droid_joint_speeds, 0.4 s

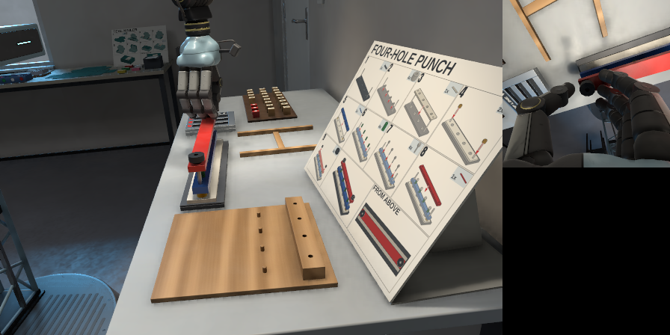R joints -54 53 -48 119 66 40 69, 602 154 116, 1 0 -100, -31 -95 0, 40, tips 0 -33 176, 30 30 178, 0 31 178, -30 30 178. Torso joints 591. Base. Camera 768 -801 360, -7 91 -40, 100 4 -8

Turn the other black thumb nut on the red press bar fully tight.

[-0.03, -0.12, -0.10, 0.02, -0.16, 0.06, -0.17, 0.74, 0.000, 0.000, 0.000, 0.000, 0.000, 0.000, 0.000, 0.000, 0.000, 0.000, 0.000, 0.000, -0.003, 0.000, 0.000, 0.000]
